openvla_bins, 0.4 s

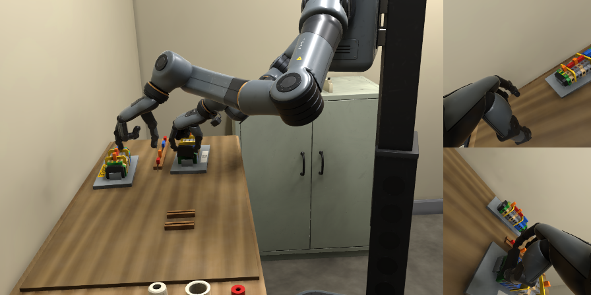R -114 -3 1430, -6 81 58, -99 -14 8, 31, tips 19 12 124, 26 75 125, 6 45 62, -14 43 55. L -220 -8 1194, 4 94 33, 99 -8 13, 46, tips 16 -3 123, 27 -89 125, 6 -44 74, -13 -40 66. Base. Camera 546, -5 -94 -33

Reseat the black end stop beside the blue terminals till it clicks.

129 142 134 128 128 128 38 128 139 124 127 118 123 128 128 129 128 128 128 128 128 128 128 128 128 124 128 128 128 128 128 128 128 128 128 128 128 128 128 128 128
